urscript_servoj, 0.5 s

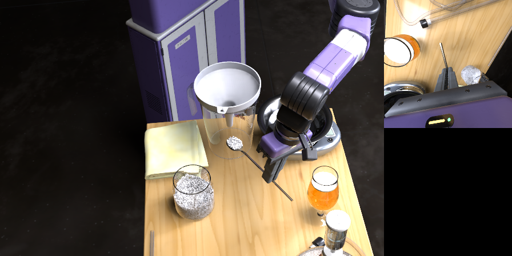R joints 41 94 81 40 82 92 -70, 610 -642 151, -20 -14 -97, -20 -96 18, 5. Torso joints 554. Camera 1119 -1320 1217, -51 46 -73, 73 68 -8
servoj([0.7190, 1.6413, 1.4150, 0.6948, 1.4261, 1.6096, -1.2192])
rq_move(244)
set_torso([0.554])

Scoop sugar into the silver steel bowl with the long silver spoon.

servoj([0.6601, 1.6487, 1.4297, 0.7850, 1.4063, 1.7418, -0.9149])
rq_move(255)
